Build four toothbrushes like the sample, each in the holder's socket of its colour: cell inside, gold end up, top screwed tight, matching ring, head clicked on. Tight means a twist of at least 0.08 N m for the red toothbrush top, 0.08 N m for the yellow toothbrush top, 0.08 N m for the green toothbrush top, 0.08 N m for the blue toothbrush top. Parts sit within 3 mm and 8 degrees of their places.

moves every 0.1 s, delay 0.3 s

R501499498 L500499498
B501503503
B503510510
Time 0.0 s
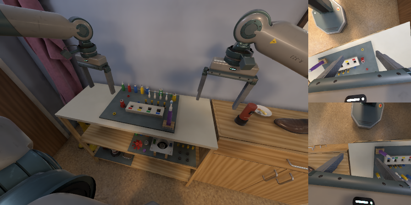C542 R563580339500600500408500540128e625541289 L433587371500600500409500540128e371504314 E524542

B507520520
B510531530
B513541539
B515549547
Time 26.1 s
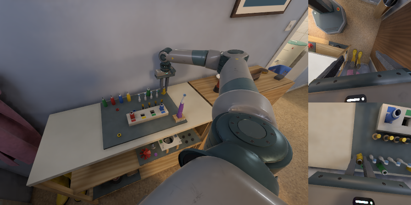C544 R517632419500600500405500467024e586555370 L341586219500600500428500430128e371504141 E456544

R481486440499516500500e505495498
R475492441499518500500e496496503
R470496442499518501500e489497506
R465500444499518501500
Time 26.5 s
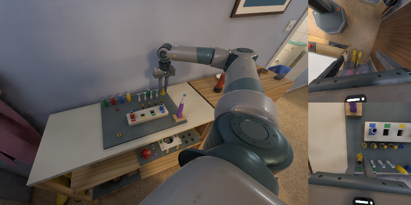C544 R513624402500600501402500481024e591553368 L341586220500600500428500430128e371504141 E456544

R462502447499518501500
R457505450499517500500
R455506455499514500500
R456508462499511500500
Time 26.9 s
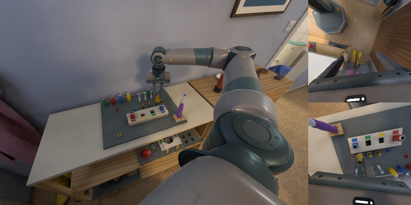C544 R502623383500600501400500503024e586552370 L341586220500600500428500430128e371504141 E456544

R460508470499508501500e457503514
R470509479499505501500
R481509487
R492507494
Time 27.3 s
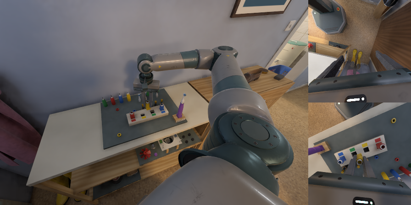C544 R487625369501600500402501518024e571554376 L341586220500600500428500430128e371504141 E456544

R498505498
R500503499
R501502499
R501502499
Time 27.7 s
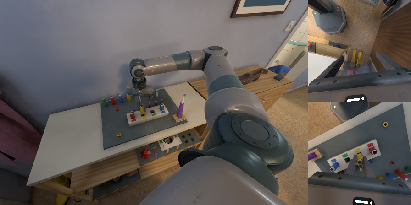C544 R482628366500600500402500520024e566555377 L341586219500600500428500430128e371504141 E456544

R501501500
hold
hold
hold
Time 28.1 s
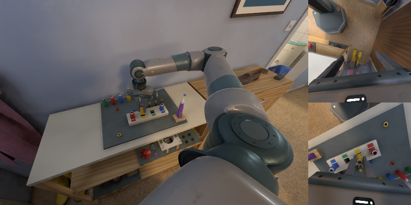C544 R482629366500600500402500520024e566556377 L341586220500600500428500430128e371504141 E456544

R501502500
R501505500
R501506500500501500500
R501505499
R501504499
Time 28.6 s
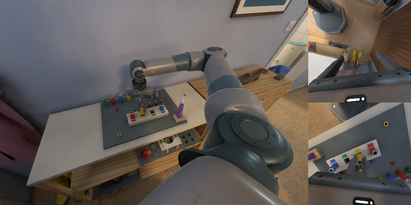C544 R482630366500600500402500520024e566556377 L341586220500600500428500430128e371504141 E456544

R501504499
R501504499
R501504499
hold
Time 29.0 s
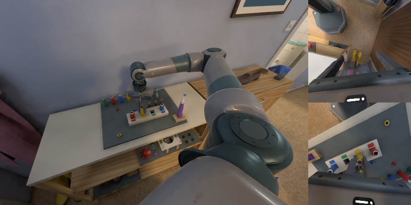C544 R482632366500600500402500520024e566557377 L341586220500600500428500430128e371504141 E456544

hold
hold
hold
R501502500
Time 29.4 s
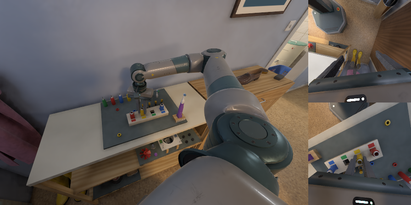C544 R482633366500600500402500520024e566557377 L341586220500600500428500430128e371504141 E456544

R501506500
R501508500
R500508499500500500516
R500505499
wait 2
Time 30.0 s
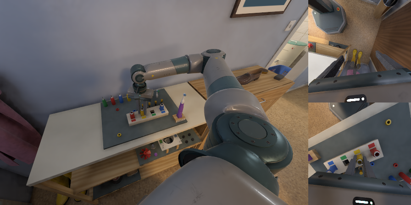C544 R482635366500600500402500520024e566558377 L341586220500600500428500430128e371504141 E456544

R501498499
R501492500
R501484500
R501473501501499500500
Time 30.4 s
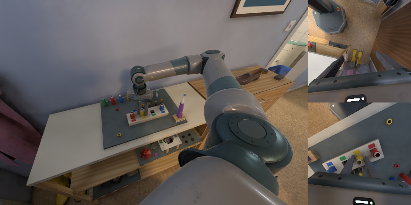C544 R482637366500600499402500520040e565559377 L341586220500600500428500430128e371504141 E456544

R502466503
R503468515500497500500
R505475530500495500500
R508485548500492500500
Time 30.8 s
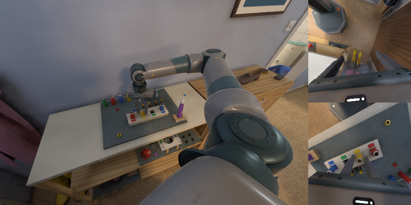C544 R482631366500600500402500520040e566556377 L341586220500600500428500430128e371504141 E456544

R509490559500491500500e505493499
R510495565500489500500
R510497566500489500500
R510500566501488500500
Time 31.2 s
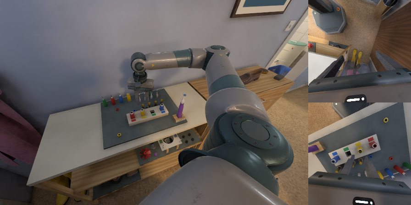C544 R483623378500600500401500513040e569553377 L341586220500600500428500430128e371504141 E456544

R510502566501489500500
R509503562502490500500
R508505555501492500500
R506506541
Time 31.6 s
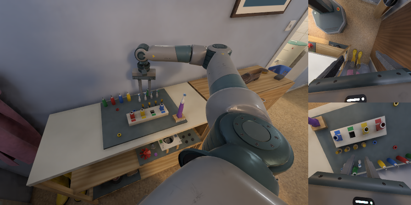C544 R486622400500600499400500500040e568553377 L341586220500600500428500430128e371504141 E456544

R504507527501497500500
R503506514
R501504506
hold
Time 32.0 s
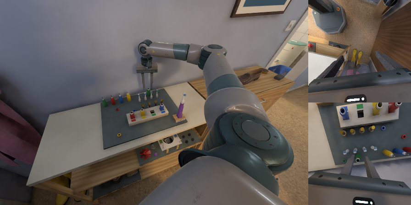C544 R489624418500600498400500491040e563554378 L341586219500600500428500430128e371504141 E456544

hold
R501500499501500500500
hold
hold
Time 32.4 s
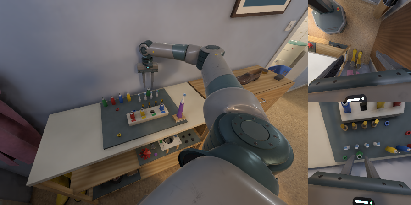C544 R489625421500600499400500491040e563554378 L341586219500600500428500430128e371504141 E456544

R501504499
R500510499
R500520499
R500528499
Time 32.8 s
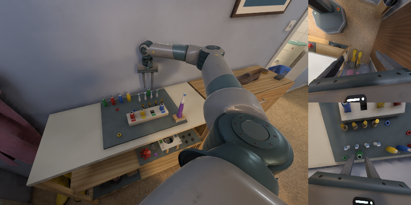C544 R489626421500600500400500490040e563554378 L341586219500600500428500430128e371504141 E456544

R501528499
R501524499e497506500
R501515499
R501508499
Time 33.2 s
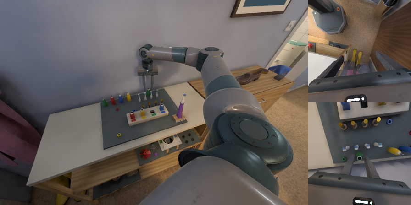C544 R489633421500600500400500490040e562558378 L341586219500600500428500430128e371504141 E456544

hold
R500500499500500500460
hold
hold
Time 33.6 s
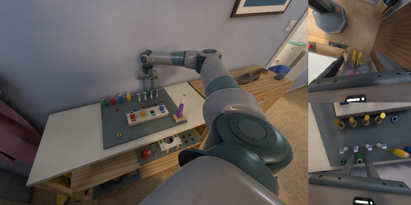C544 R489638420500600500400500490040e562558378 L341586219500600500428500430128e371504141 E456544

hold
R501498499
R501493499
R501484499500499500500
R500469499500497500500
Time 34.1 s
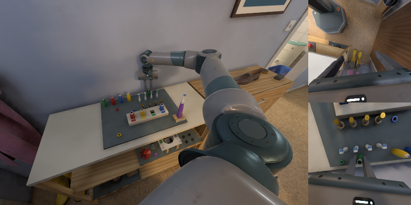C544 R489639420500600500400500490024e562558378 L341586219500600500428500430128e371504141 E456544

R499455496500494500500
R496445490500490500500
R492442482500485500500
R489448470500481500500
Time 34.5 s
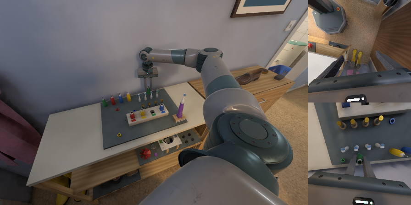C544 R489630420500600500401500487024e563555378 L341586219500600500428500430128e371504141 E456544

R488458458500477500500
R491475447499476500500
R496491440499475500500
R504507438499475499500e515500496
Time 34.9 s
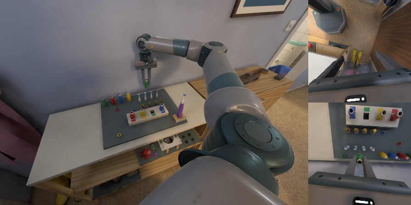C544 R486612412500600501405500468024e564549378 L341586219500600500428500430128e371504141 E456544

R510519439499475500500
R518527443499477500500
R523531447499479500500
R527532455499484500500
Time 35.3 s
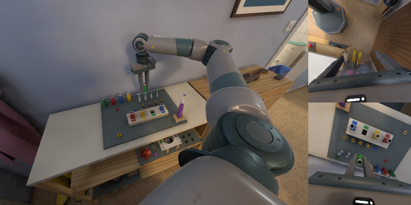C544 R485612392500600501419501441024e569549377 L341586219500600500428500430128e371504141 E456544

R526530463499488500500
R521525475499493500500
R514519484499496500500
R507512493
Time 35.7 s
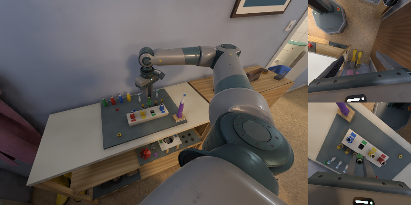C544 R493623376500600501433501425024e579553374 L341586220500600500428500430128e371504141 E456544

R503507497
R501503499
R501502499
hold
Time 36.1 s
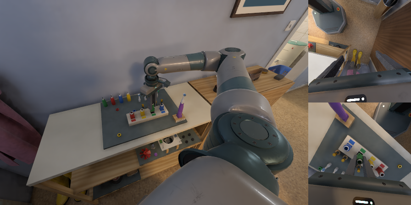C544 R497628372500600500436500423024e582555372 L341586220500600500428500430128e371504141 E456544

R501501499
hold
hold
hold
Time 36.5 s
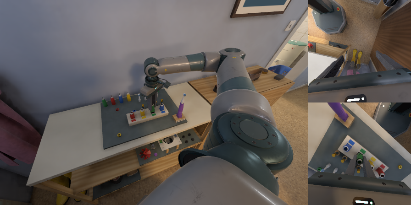C544 R497629372500600500436500423024e582555372 L341586220500600500428500430128e371504141 E456544

R501502500
R502504499
R502505499
R501505499
R501504499
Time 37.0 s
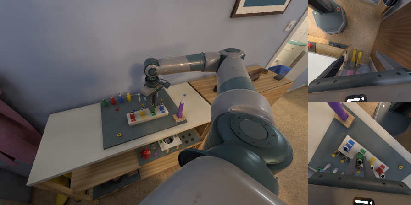C544 R497630372500600500436500423024e582555372 L341586220500600500428500430128e371504141 E456544

R500504499
R501503500
R501503500
hold
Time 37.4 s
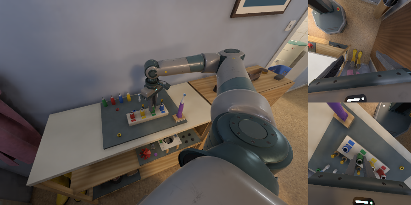C544 R497632372500600500436500423024e582556372 L341586220500600500428500430128e371504141 E456544

hold
hold
R500503499
R500506499
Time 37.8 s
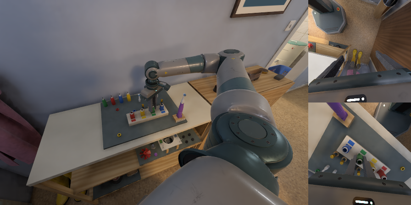C544 R497633372500600500436500423024e582556372 L341586220500600500428500430128e371504141 E456544

R501509499
R501508499
R501505499
R501502499500500500516
hold
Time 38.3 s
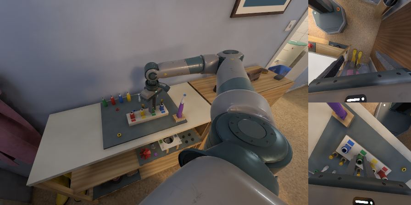C544 R497636372500600500436500423024e582557372 L341586220500600500428500430128e371504141 E456544

hold
hold
R500498500
R500493500
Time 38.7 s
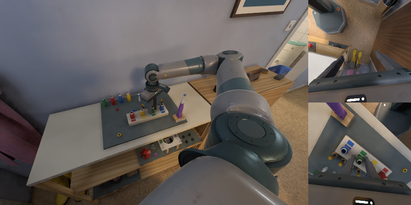C544 R497636372500600500436500423040e582557372 L341586220500600500428500430128e371504141 E456544

R500485500
R501473500
R503464501500502500488e502485500
R509459510500507500500
R516461521500512500500
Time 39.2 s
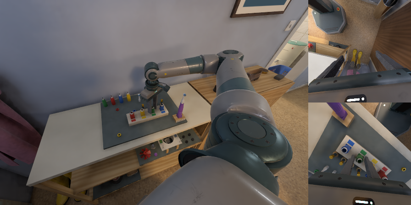C544 R497632372500600500436500423040e582556372 L341586220500600500428500430128e371504141 E456544

R524468534500518500500
R530478542500522500500
R532494544500524500500
R529508540500524500500
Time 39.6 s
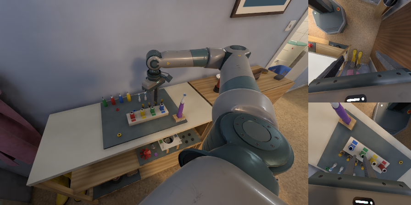C544 R501619378500600500427500431028e586551370 L341586220500600500428500430128e371504141 E456544

R522522530500522500500
R514530519500518500500
R508529510501512500500
R504523504501507500500
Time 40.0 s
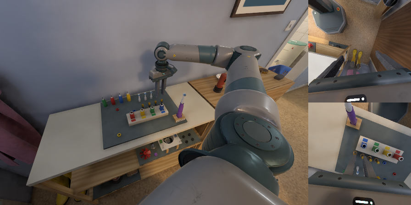C544 R511620392500600499411499454028e592552367 L341586220500600500428500430128e371504141 E456544

R502514501
R501508499
hold
hold
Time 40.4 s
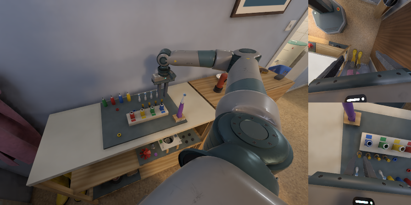C544 R513629395500600500406500465028e593554367 L341586220500600500428500430128e371504141 E456544

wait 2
R501503499
R500507499
R500511498
R500512499
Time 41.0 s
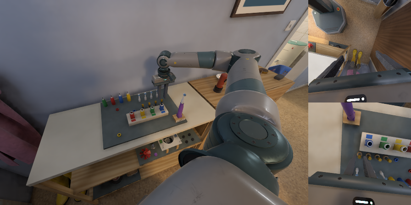C544 R513630395500600500406500465028e593554367 L341586220500600500428500430128e371504141 E456544

R500509499
R501505499
R501502499
hold
